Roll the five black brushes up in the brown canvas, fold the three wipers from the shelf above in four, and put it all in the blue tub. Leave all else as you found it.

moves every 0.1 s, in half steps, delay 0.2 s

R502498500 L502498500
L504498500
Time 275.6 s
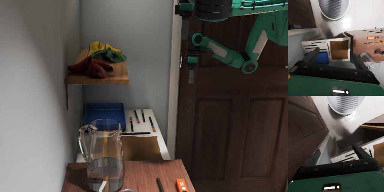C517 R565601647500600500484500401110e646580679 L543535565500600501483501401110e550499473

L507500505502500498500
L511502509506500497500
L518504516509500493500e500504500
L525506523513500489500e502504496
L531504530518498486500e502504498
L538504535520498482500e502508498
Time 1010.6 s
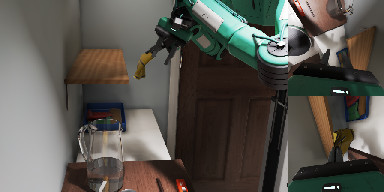C517 R505556578418557491556582506004e597559656 L516548507461591517415458533040e581531422

hold
hold
hold
hold
hold
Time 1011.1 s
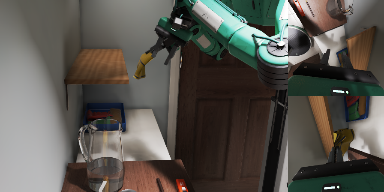C517 R505556578418557491556582506004e597559656 L516548507461591517415458533040e581531422

hold
hold
hold
hold
hold
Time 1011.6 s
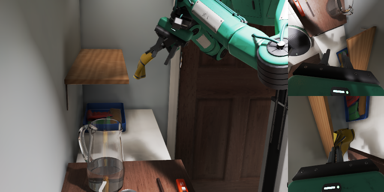C517 R505556578418557491556582506004e597559656 L516548507461591517415458533040e581531422

hold
hold
hold
hold
hold
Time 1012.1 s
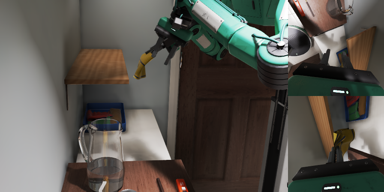C517 R505556578418557491556582506004e597559656 L516548507461591517415458533040e581531422

hold
hold
hold
hold
hold
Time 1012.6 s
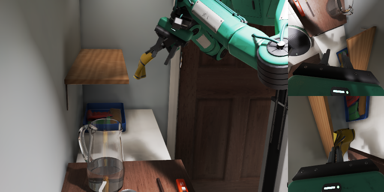C517 R505556578418557491556582506004e597559656 L516548507461591517415458533040e581531422

hold
hold
hold
hold
hold
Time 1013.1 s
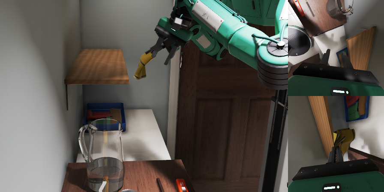C517 R505556578418557491556582506004e597559656 L516548507461591517415458533040e581531422

hold
hold
hold
hold
hold
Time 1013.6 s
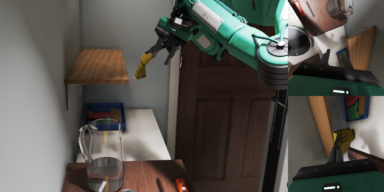C517 R505556578418557491556582506004e597559656 L516548507461591517415458533040e581531422

hold
hold
hold
R502500500 L502500500
R502506500e494508499 L502506500e498506500
R502516500e494518499 L502516500e498518500
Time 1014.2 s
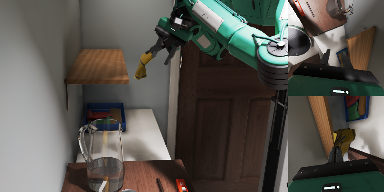C517 R505556578418557491556582506004e597559656 L516548507461591517415458533040e581531422

R502526500e494528499 L502526502e498528502
R502534500e496536498 L502534502e500536502
R502544500e500540500 L502544500e502542500
R504548500e502542500 L502548500e504544500
R504546500e500542500 L504546500e502542500
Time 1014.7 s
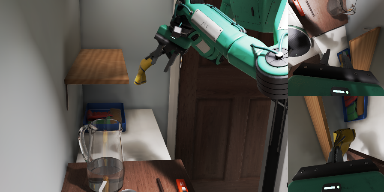C517 R505563578418557491557582506004e596564656 L516556507461591517415458533040e581537422

R502540502e498542500 L504540502e500542500
R502538502e496542498 L502538502e498540502
R502540500e496542498 L502538500e498542500
R502540500e496542498 L502540500e500542500
R502540500e498540498 L502540500e500542500
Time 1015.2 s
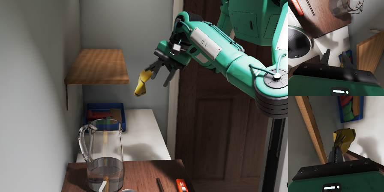C517 R505576578418557491556582506004e597576657 L516569507461591517415458533040e581549422

R504538500e498540498 L502538500e500540502
R504538502e498540500 L502538500e500540500
R502540502e498540500 L502540502e500540500
R502538500e496540498 L502538502e498540502
R502536500e496540498 L502536500e498540502
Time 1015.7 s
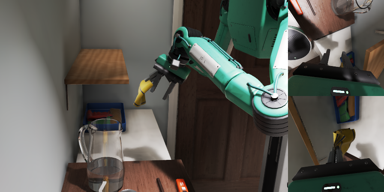C517 R505587578418557491556582506004e597587657 L516580507461591517415458533040e581560422

R502538500e496540498 L502538500e500540500
R502538500e496542498 L504538500e500540500
R502538500e498542498 L504538500e500540500
R502540502e498540500 L502538500e498540500
R502540502e498540500 L502540502e498542502
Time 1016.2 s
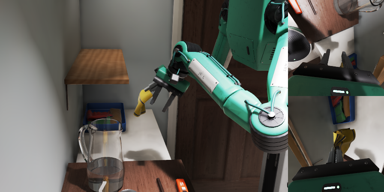C517 R505598578418557491556582506004e597598657 L516591507461591517415458533040e581571422

R502536500e494542497 L502536502e498540502
R502526500e491542495 L502526500e494538501
R502516500e492530497 L502516500e494526501
hold
hold
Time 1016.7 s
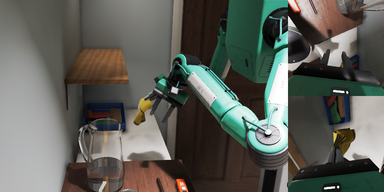C517 R505608578418557491557582506004e596610657 L516601507461591517415458533040e581582422

hold
hold
hold
hold
R497500508500502500500
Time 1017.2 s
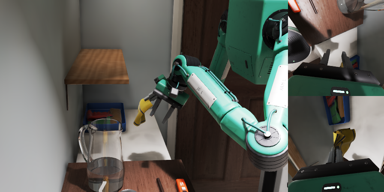C517 R505608578418557491556582506004e596611656 L516601507461591517415458533040e580583422

R492498513
R486498520500504500500
R479498528500506500500
R474498535500508500500
R469498539500510502500
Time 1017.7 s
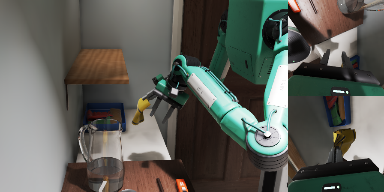C517 R502608582418557493557582505004e595611658 L516601507461591517415458533040e581583422

R467500540500510502500
R467498542500508500500
R467498542500508500500
R467498542500510502500
R465498538500508502500
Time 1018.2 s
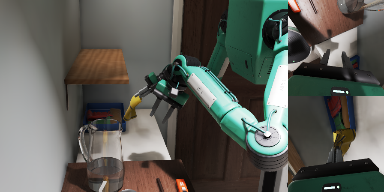C517 R493608593418557500557582500004e593608661 L516601507461591517415458533040e581583422

R464500534500506500500
R460502532500504502500
R457502527
R455502523
R453504519500498502500
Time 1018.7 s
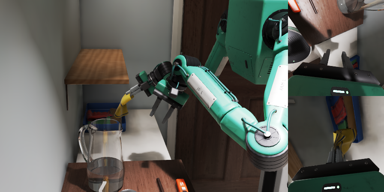C517 R482609602417556505556583497004e589606664 L516601507461591517415458533040e581583422

R452504516
R452504516500496502500
R452504516500496504500
R452506514500496502500
R450506510500496502500
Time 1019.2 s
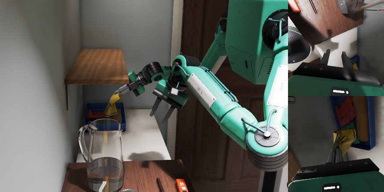C517 R468611607416554503554584498004e582603666 L516601507461591517415458533040e581583422

R451508508500494502500
R451508504500494500500
R451508502500494500500
R452512500500494500500
R456516499500494498500
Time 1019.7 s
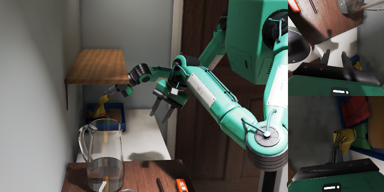C517 R454613609415553499553585501004e574601666 L516601507461591517415458533040e581583422

R462514498
R470512498498496498500
R480510500498496496500
R486506500
R494504499
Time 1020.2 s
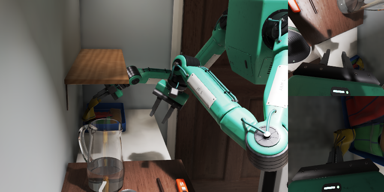C517 R443618609417555495555583503004e566598663 L516601507461591517415458533040e581583422

hold
hold
hold
hold
hold
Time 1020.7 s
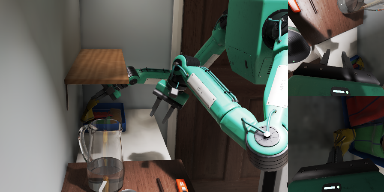C517 R441619609417556494556583503004e565598663 L516601507461591517415458533040e581583422

hold
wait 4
R504498500502498498500
R508498499506496497500
R510500499508496497500
R510504499508496497500
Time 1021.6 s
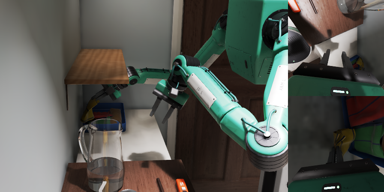C517 R442619609418556494556583504004e564598663 L516601507461591517415458533040e581583422

R508508499506498497500
R504508498506498497500
R498506498506498497500
R492506497
R490506497502500498500
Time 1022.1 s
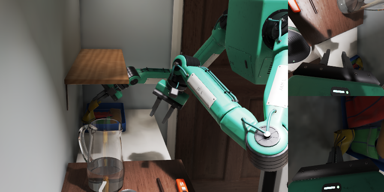C517 R443621609419559496558580512004e564597664 L516601507461591517415458533040e581583422

R490502497
R492500499
R494498499
hold
hold
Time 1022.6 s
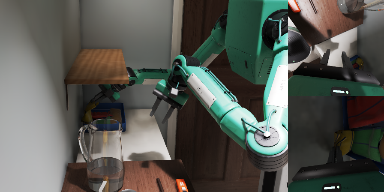C517 R440622608420560497559579514004e561596662 L516601507461591517415458533040e581583422

hold
hold
hold
hold
hold
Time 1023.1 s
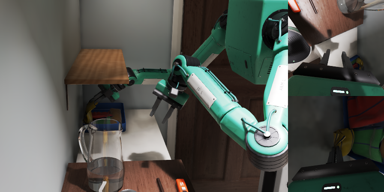C517 R440622608420560497559579514004e561596662 L516601507461591517415458533040e581583422

hold
hold
hold
hold
hold
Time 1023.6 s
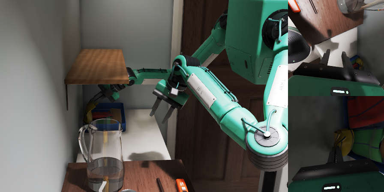C517 R440622608420560497559579514004e561596662 L516601507461591517415458533040e581583422

hold
hold
R506500501
R510502501
R514506504498502500500
R518508504
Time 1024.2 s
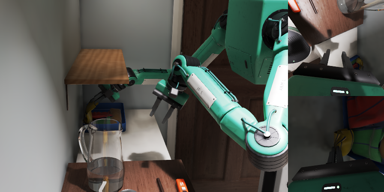C517 R440622608420560497559579514004e561596662 L516601507461591517415458533040e581583422

R522510503498502500500
R524514503496502500500
R526516503
R526516501498502498500
R524520501498504496500
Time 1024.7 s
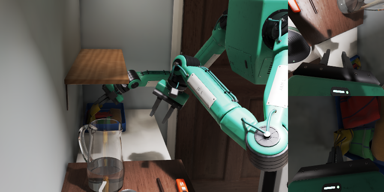C517 R445626609421561497560579511004e565598664 L516601507461591517415458533040e581583422

R522520503498502496500
R524520503497502494500
R524518503497502494500
R524516501497502492500
R524518503497502490500
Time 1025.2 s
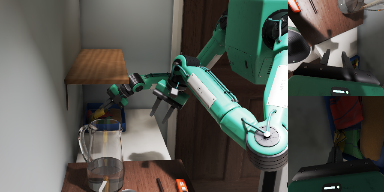C517 R452632610423564497564577507004e570599665 L516601507461591517415458533040e581583422

R524518503497502490500
R524518503497502492500
R522514503499500492500
R518512502499500492500
R514510502499500494500
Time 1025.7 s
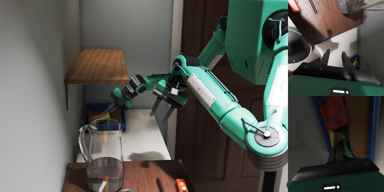C517 R458637610429570497570571504004e573600666 L516601507461591517415458533040e581583422

R510506501498500496500
hold
hold
hold
hold
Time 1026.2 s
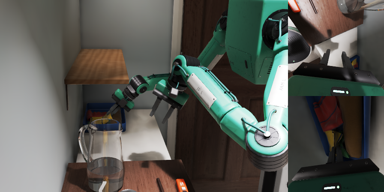C517 R460639611432573496573568504003e574599667 L516601507461591517415458533040e581583422

hold
R502500498
R504500498500502500510
R504502500500502500504
hold
R502500500500502500500
R500498498500502500511
hold
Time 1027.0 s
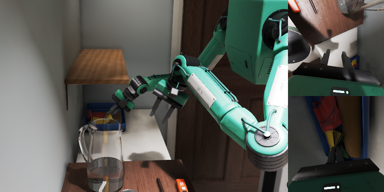C517 R460640611432573497573568503005e574600667 L516601507461591517415458533040e581583422

R500494500500500500503
R502492500500502500500
R502490500
R506488499500504500500
R512484497500506500500
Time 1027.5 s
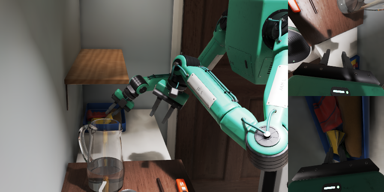C517 R460639610432573498573568502019e573600666 L516601507461591517415458533040e581583422

R517480496500506500500
R519478496502508500503
R521476494500508500500e507510489
R521476492500508500500
R521476490500506500500
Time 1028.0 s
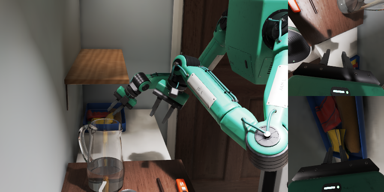C517 R464634610432573502573568498022e574601666 L516601507461591517415458533040e581583422

R519476490500506500500
R517480492500506500500
R515482492500506500503
R513486493
R509490495
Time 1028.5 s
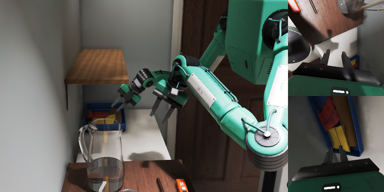C517 R469628607432573506573568493022e576603663 L516601507461591517415458533040e581583422

hold
hold
hold
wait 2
R511490495500502502509
R521484490500502502519
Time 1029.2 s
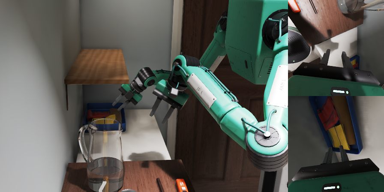C517 R470627606432573507573568493025e576603663 L516601507461591517415458533040e581583422

R534478484502500502500
R543472479502500504511
R553466474501500506500
R562460467501498506512
R567458464499498506500
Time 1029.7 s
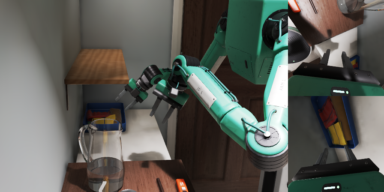C517 R478621602430571508571570493055e579604663 L516601507461591517415458533040e581583422

R567462464499498506513
R567464462501496506500
R565466463501494506500
R558470467501494506500
R548476471499496506500
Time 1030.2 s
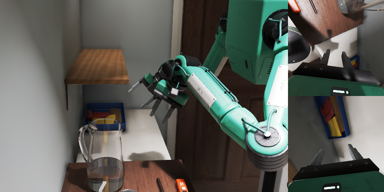C517 R496611592426567506567574495080e585607661 L516601507461591517415458533040e581583422

R537482478500496504500
R526488485
R513492493500498502500
hold
hold
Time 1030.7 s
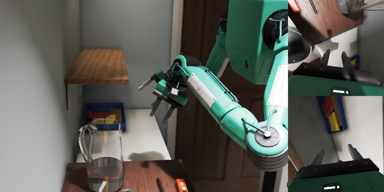C517 R506605586423564503564577497080e588609658 L516601507461591517415458533040e581583422

hold
hold
hold
hold
hold
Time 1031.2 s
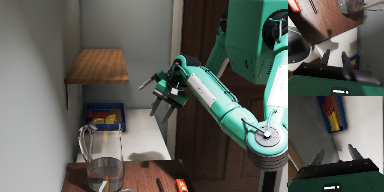C517 R506605586423564503564577497080e589609659 L516601507461591517415458533040e581583422

hold
hold
hold
hold
hold
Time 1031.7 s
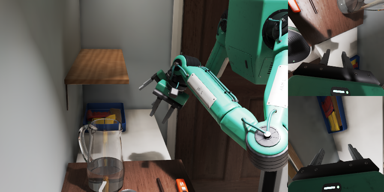C517 R506605586423564503564577497080e589609659 L516601507461591517415458533040e581583422

done
